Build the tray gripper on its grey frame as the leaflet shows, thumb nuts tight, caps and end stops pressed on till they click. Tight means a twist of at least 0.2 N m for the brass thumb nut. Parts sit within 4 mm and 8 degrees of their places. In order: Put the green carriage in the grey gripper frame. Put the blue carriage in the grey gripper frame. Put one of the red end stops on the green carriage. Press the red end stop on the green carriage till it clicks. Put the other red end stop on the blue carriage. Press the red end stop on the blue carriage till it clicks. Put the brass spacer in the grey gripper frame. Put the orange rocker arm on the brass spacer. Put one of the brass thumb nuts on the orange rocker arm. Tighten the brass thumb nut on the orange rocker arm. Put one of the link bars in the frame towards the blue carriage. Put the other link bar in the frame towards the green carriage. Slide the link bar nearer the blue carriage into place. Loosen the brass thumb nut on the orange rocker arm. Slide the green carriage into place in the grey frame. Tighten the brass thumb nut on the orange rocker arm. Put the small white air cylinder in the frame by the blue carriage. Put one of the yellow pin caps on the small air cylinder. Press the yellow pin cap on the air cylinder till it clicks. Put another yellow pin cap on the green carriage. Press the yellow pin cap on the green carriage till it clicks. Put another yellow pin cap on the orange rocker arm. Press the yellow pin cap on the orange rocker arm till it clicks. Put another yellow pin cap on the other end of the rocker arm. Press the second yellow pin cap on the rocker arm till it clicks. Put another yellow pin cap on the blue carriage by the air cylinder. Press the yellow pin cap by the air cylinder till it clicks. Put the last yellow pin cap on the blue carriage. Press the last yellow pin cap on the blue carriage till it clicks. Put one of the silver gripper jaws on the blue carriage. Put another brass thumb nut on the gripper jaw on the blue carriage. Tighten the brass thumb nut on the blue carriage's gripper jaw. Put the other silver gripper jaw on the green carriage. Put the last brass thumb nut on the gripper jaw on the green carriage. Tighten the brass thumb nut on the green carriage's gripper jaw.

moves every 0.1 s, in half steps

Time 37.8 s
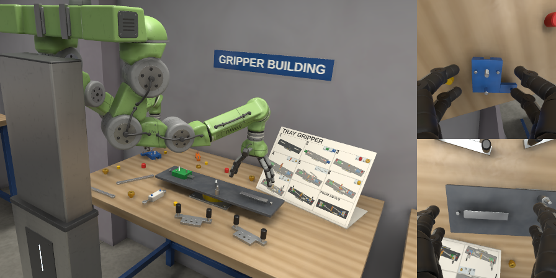C519 R544628535500600500411500545126t518426647i518574647m482574647r482426647e477578499 L432652669500600500419500441076t518546647i518454647m482454647r482546646e399587599

L497518497
L495538498
L495546498
L499542498
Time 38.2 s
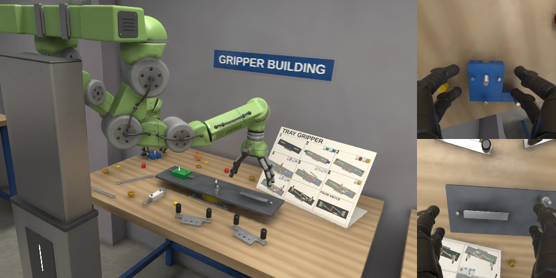C519 R544628535500600500411500545126t518426647i518574647m482574647r482426647e477578499 L432660669500600499419499441076t518546647i518454647m482454647r482546646e399587600

L498534496
L498520496
L497508499
hold
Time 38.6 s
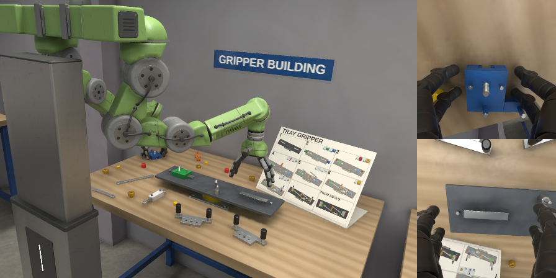C519 R544628535500600500411500545126t518426647i518574647m482574647r482426647e477578499 L432664669500600499419500442076t518546647i518454647m482454647r482546646e399586601

hold
L498498496
hold
Lt500497500i500503500m500503500r500497500
Lt500495500i500505500m500505500r500495500
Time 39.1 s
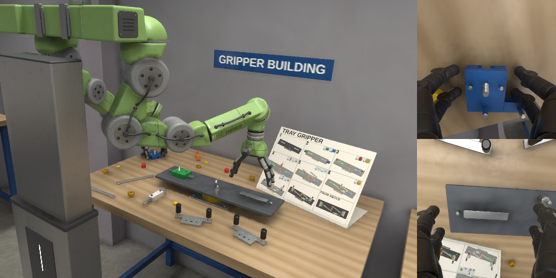C519 R544628535500600500411500545126t518426647i518574647m482574647r482426647e477578499 L432664669500600500419500442074t518545647i518455647m482455647r482545646e399586600

Lt500495500r500495500
Lt500495500i500505500m500505500r500495500
Lt500495500i500505500m500505500r500495500
Lt500495500i500505500m500505500r500495500
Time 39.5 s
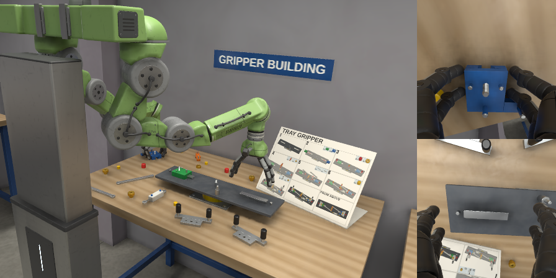C519 R544628535500600500411500545126t518426647i518574647m482574647r482426647e477578499 L432664669500600500419500442061t518538647i518461647m482461647r482539646e399586600

Lt500495500i500505500m500505500r500495500
Lt500495500i500505500m500505500r500495500
Lt500495500i500505500m500505500r500495500
Lt500498500i500501500m500501500r500495500
Lt500495499i500507499m500507499r500493499
Lt500484496i500523494m500523494r500478494
Lt500474492i500537487m500537487r500465488
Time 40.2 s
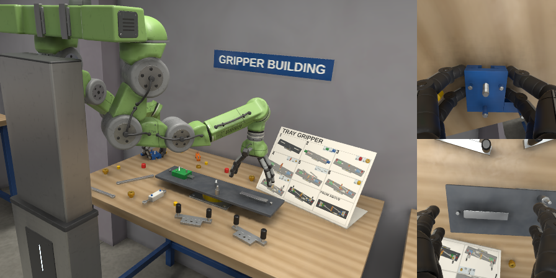C519 R544628535500600500411500545126t518426647i518574647m482574647r482426647e477578499 L432664669500600500419500442051t518532646i518466646m482466646r482532646e399586600

Lt500472490i500541484m500541484r500461485
L499494498t500472490m500540485
L499482498
L499466498
L497440499
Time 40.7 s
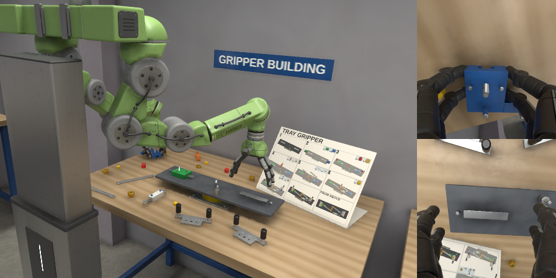C519 R544628535500600500411500545126t518426647i518574647m482574647r482426647e477578499 L432661669500600500419500442049t518532646i518466646m482466646r482532646e399587600

L497418497
L499404498
L499406498
L499424498
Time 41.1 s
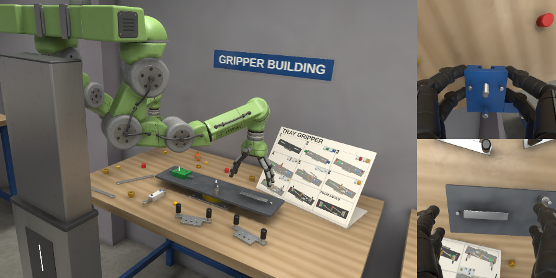C519 R544628535500600500411500545126t518426647i518574647m482574647r482426647e477578499 L432643669501600500419501442049t518532646i518466646m482466646r482532646e399587599

L499448498
L499472498
hold
L497496497501500502500
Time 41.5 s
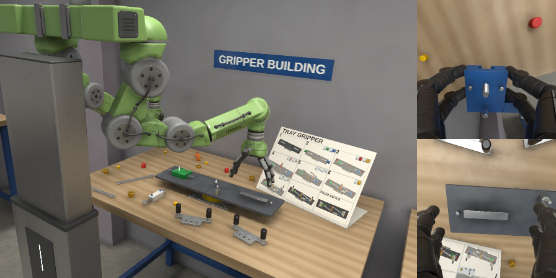C519 R544628535500600500411500545126t518426647i518574647m482574647r482426647e477578499 L432636669500600500419500441049t518532646i518466646m482466646r482532646e399585600

hold
hold
hold
L499498498
B499498500
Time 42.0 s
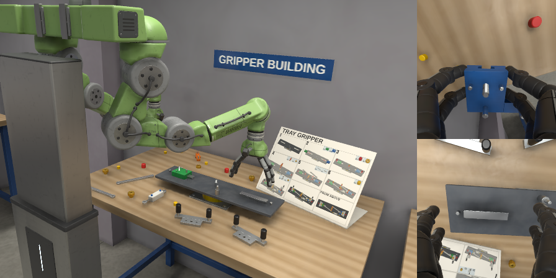C519 R544628535500600500411500545126t518426647i518574647m482574647r482426647e477578499 L432636669500600500419500441049t518532646i518466646m482466646r482532646e399585600

B498494500
B496487500
B494479500
B492472500
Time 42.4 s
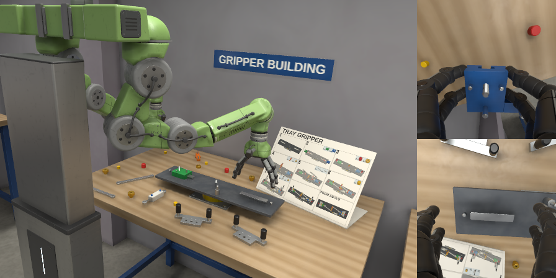C519 R548628530501600500411501545126t518426647i518574647m482574647r482426647e480578495 L435637665500600500419500441049t518532646i518466646m482466646r482532646e403585595

B490466500
B488460500
B486455500
B485450501
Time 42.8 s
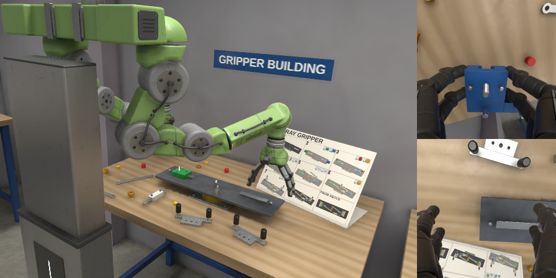C519 R561628515500600500411500545126t518426647i518574647m482574647r482426647e492578482 L448636650500600500419500441049t518532646i518466646m482466646r482532646e414585582

B484446501
B483442500
B482439500
B481437500
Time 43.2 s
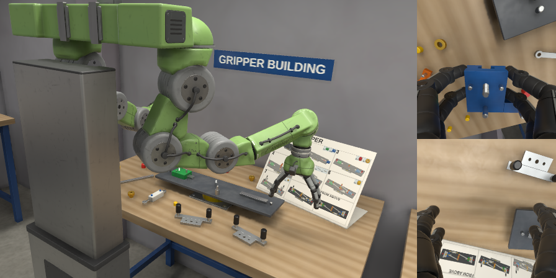C519 R579628496500600500411500545126t518426647i518574647m482574647r482426647e509578463 L465636630500600500419500441049t518532646i518466646m482466646r482532646e431585563

B480436500
B481436500
B481436501
B481437501
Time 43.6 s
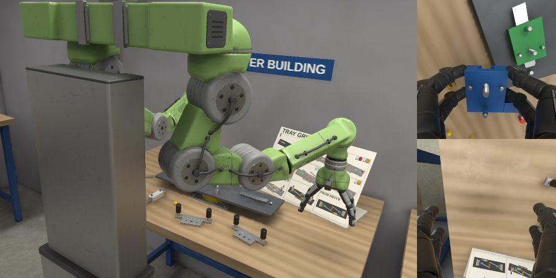C519 R598628474500600500411500545126t518426647i518574647m482574647r482426647e528578441 L485636608500600500419500441049t518532646i518466646m482466646r482532646e450585541

B482439500
B483442500
B484445500
B485450500
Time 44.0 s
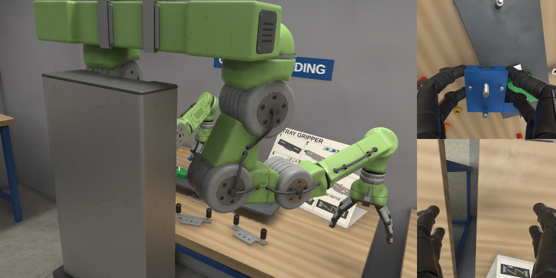C519 R615628454500600500411500545126t518426647i518574647m482574647r482426647e545578421 L502636589500600500419500441049t518532646i518466646m482466646r482532646e468585521

B486455500
B488460501
B490466501
B492473500
